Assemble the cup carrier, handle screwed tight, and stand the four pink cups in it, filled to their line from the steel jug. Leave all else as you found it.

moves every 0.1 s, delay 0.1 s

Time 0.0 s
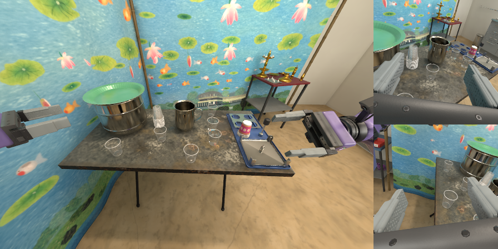C536 R563555316402517507500460591094e629595246 L408547332567512574574499433094e365578217 E493537

hold
R500498500 L500498500
R500495500e500495500 L500495500e500495500
R500489500e500489500 L500489500e500489500
R500482500e500482500 L500482500e500482500
R500476500e500477500 L500476500e500477500
R500471500e500472501 L500470500e500473501
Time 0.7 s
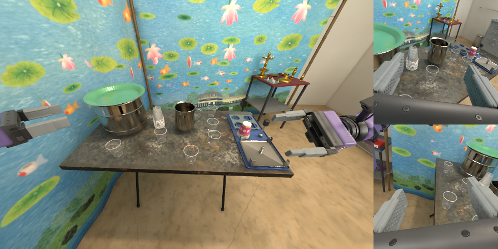C536 R563554316402517507500460591094e629594246 L408547332567512574574499433094e365578217 E493537

R500467500e500469501 L500467500e500470502
R500466500e501468502 L500466500e500469502
R500469500e501471501 L500470500e500472501
R500474500e500474500 L500474500e500474500
R500475500e500475500 L500474500e500474500
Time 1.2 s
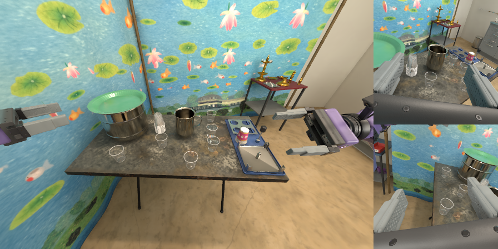C536 R563553317402517507500460591094e629593247 L408545332567512574574499433094e364578218 E493537

R500475500e500475500 L500475500e500475499
R500476499e500476499 L500477499e500476499
R500475500e500476500 L500476500e500476500
R500475500e500476500 L500475500e500475500
R500475500e500475500 L500475500e500475500
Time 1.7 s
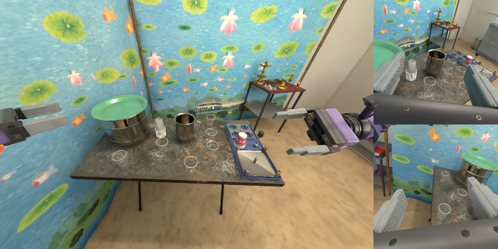C536 R563553316402517507500460591094e629593247 L408545332567512574574499433094e364578218 E493537

R500476500e500476499 L500476500e500476500
R500477500e500476499 L500476500e500476499
R500477500e500476499 L500476500e500476500
R500476500e500476500 L500476500e500476500
R500476500e500476500 L500476500e500476500
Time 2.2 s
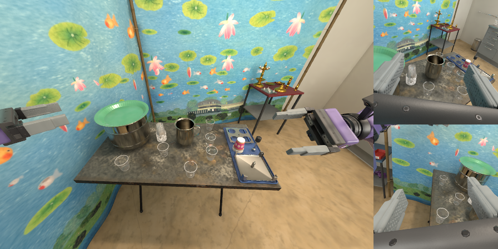C536 R563553317402517507500460591094e629593247 L408545332567512574574499433094e364578218 E493537

R500476500e500476500 L500476500e500476499
R500476500e500476500 L500476500e500476500
R500477500e500477500 L500477500e500477499
R500476500e500477500 L500477500e500477500
R500477500e500477500 L500477500e500477499
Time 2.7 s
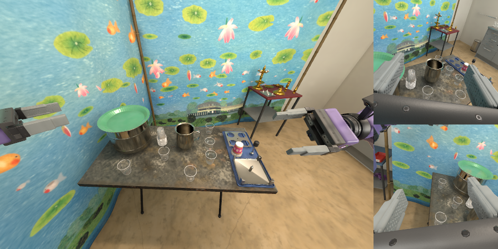C536 R563553317402517507500460591094e629592247 L408545332567512574574499433094e364577218 E493537

R500478500e500478499 L500477499e500477499
R500482500e499480498 L500481499e500479498
R500487499e499484497 L500487500e501483497
L500493500
R500497500
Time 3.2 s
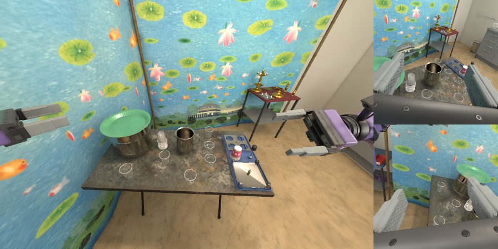C536 R563554317402517507500460591094e629594246 L408547332567512574574499433094e365578217 E493537

L500499500
hold
hold
hold
hold
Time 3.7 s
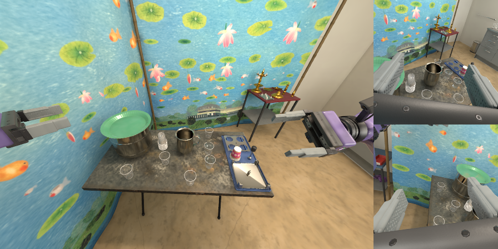C536 R563555317402517507500460591094e629594246 L408547332567512574574499433094e365578217 E493537

L503497501501500499500
L508493503503501497500
L516487506505502495500
L523480508508503492500
L530475511510503490500
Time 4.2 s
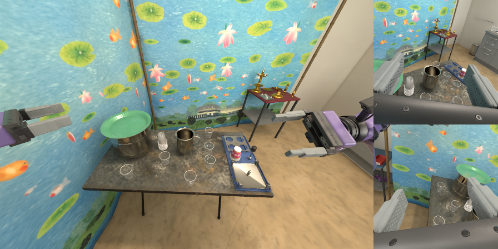C536 R563554317402517507500460591094e629594246 L410546333568508573574499432094e365578218 E493537

L534471514511502487500
L536470518511500485500
L535472522509497483500
L533477526506494482500
L531487530502490483500
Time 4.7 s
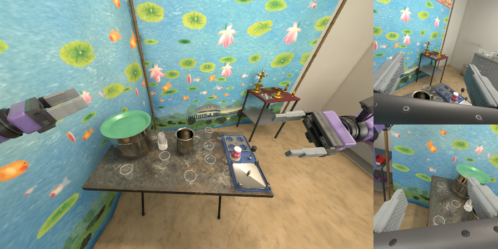C536 R563554317402517507500460591094e629594246 L423534339568485571572496430094e364574225 E493537

L528501533496486485500
L526517536490482489500e503482530
L524534535484480494500
L522553532478479500500
L520570524473479506500e508480529
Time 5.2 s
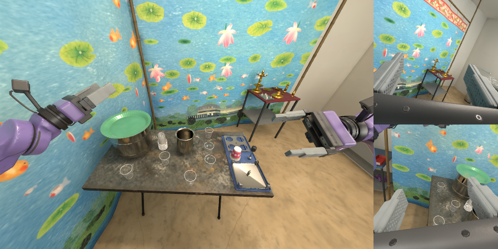C536 R563554317402518507500460591094e629594246 L435535353550478584581477446094e364567237 E493537

L518582514469481511500e508482527
L516589502466484515500e509484526
L513590491465487518500e511482525
L510586481466490520500e510484522
L506579473468492520500e510484519
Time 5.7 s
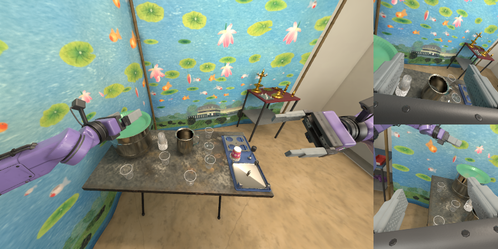C536 R563555317402517507500460591094e629594246 L443567358526521594595475480094e368560248 E493537

L503569469470495519500e509486516
L500556469474497517500e508490514
L499542474479498513500
L499528480486499509500
L499516488492499505500
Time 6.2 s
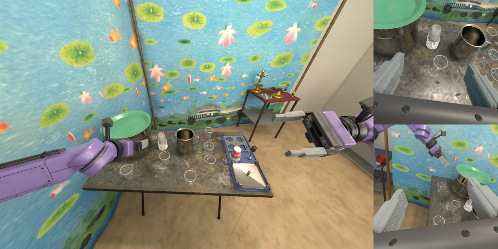C536 R563555317402517507500460591094e629594246 L444594347508561579600496493094e371555255 E493537

hold
hold
hold
hold
R492508507496507499466
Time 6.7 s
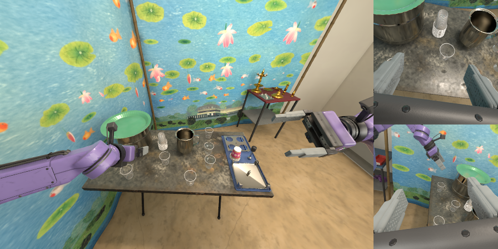C536 R563555317402517507500460591094e629594246 L444599344504567574600500494094e372554256 E493537

R485516514493513498500
R479522520490519497500
R478523521490521497500
R479523522489521496500
R479523521489521497500
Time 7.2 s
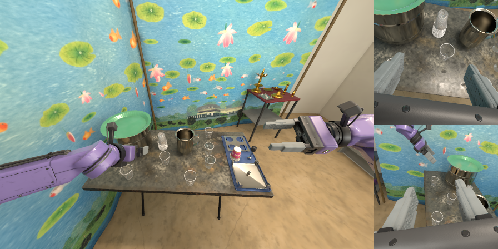C536 R557560322405521522515468594060e628596243 L444598344504567574600500494094e372554256 E493537

R479523521489521497500
R479523521489522497500
R480523521489522496500
R480523522489522496500
R482522526490522497500
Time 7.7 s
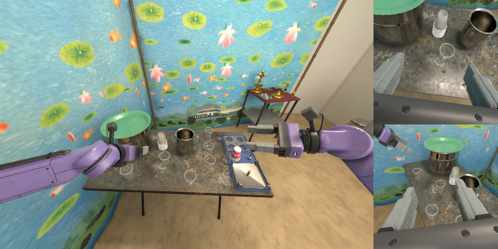C536 R549570331416531545541481589060e629595242 L444598344504567574600500494094e372554256 E493537

R483520531490521497500
R483519534490521497500
R482520533489521496500
R480522530489522496500
R478523525490522496500
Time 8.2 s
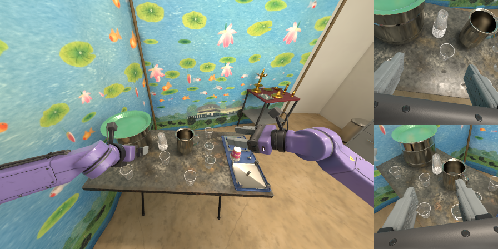C536 R542579343434543562565492575060e631583250 L444598344504567574600500494094e372554256 E493537

R477524520490522497500
R477525515490522497500
R478527509489522497500
R480528504489522497500
R483526502490520497500
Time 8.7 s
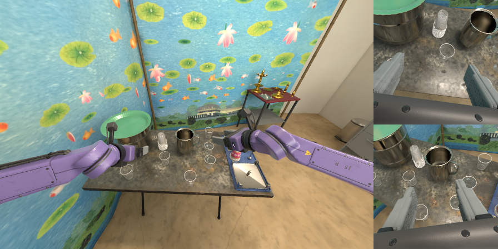C536 R533589351457556571585498553060e627565267 L444598344504567574600500494094e372554256 E493537

R486522502492518497500
R489517504493514498500
R491512504495510498500
R495507504497506499500
hold
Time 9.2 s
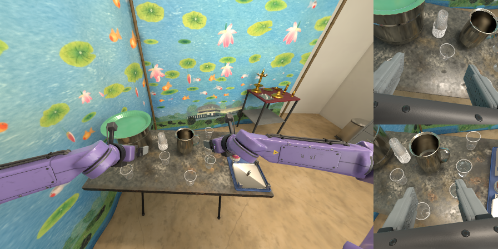C536 R527598353477566572595500531060e617553281 L444598344504567574600500494094e372554256 E493537

hold
hold
hold
hold
B500500498
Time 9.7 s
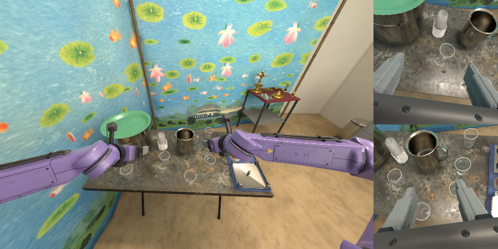C536 R526599353479567571596500529060e615552283 L444598344504567574600500494094e372554256 E493537

B500500490
B500500479
L502500500 B500500466
B500500456
R502500499 B500500446
